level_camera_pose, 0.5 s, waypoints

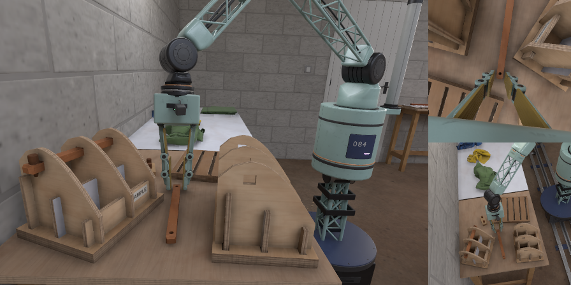R -93 309 658, 1 99 -14, -100 0 -9, 32. Camera 338, 1 28 96, 100 -4 0
R477577415501599486400500491032

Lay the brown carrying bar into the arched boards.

R477577415501599486400500491000
